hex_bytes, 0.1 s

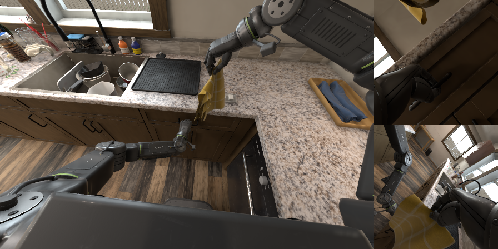R 91 235 384, -5 99 16, -98 -8 16, 0, tips 15 38 103, 19 49 106, 2 48 105, -11 42 103, -23 44 92. L 21 639 453, 22 70 68, -20 72 -67, 0, tips 13 -39 101, 16 -45 104, 4 -41 103, -10 -41 103, -24 -46 92. Base. Head 6 54. Camera 1422, 0 81 58, 100 0 0

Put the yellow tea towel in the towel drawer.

800800800800800800FFF80080080080080080080080080080080080080080080080D82C7DB800800800FFF800800800800800800800800800800800800800800800800800800800800
